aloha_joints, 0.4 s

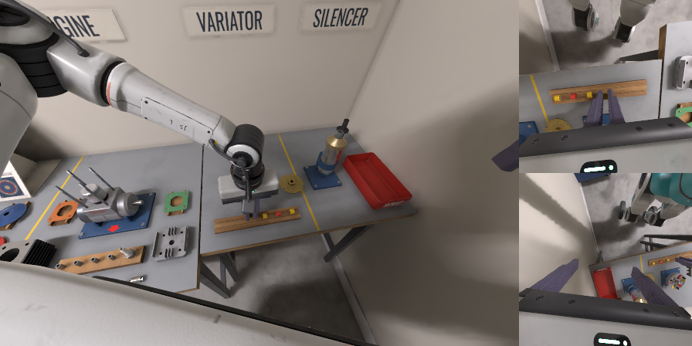R joints -9 130 29 102 -48 95 -152, 371 -347 1173, 0 0 -100, 0 100 0, 128. L joints 108 23 -122 115 -84 62 -71, 372 86 875, 0 0 -100, -41 91 0, 12. Torso joints 370. Base. Head 11 49. Camera 146 15 1335, 64 13 -76, 20 -98 0
[1.888, 0.404, -2.123, 2.004, -1.465, 1.076, -1.233, 0.09, -0.164, 2.268, 0.500, 1.786, -0.839, 1.650, -2.657, 1.00, 0.370, 0.000, 0.000, 0.000, 0.199, 0.861]

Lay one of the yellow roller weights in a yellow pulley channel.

[1.977, 0.450, -2.109, 1.858, -1.296, 1.150, -0.821, 0.05, -0.164, 2.268, 0.500, 1.787, -0.839, 1.649, -2.656, 1.00, 0.370, 0.000, 0.000, 0.000, 0.197, 0.860]
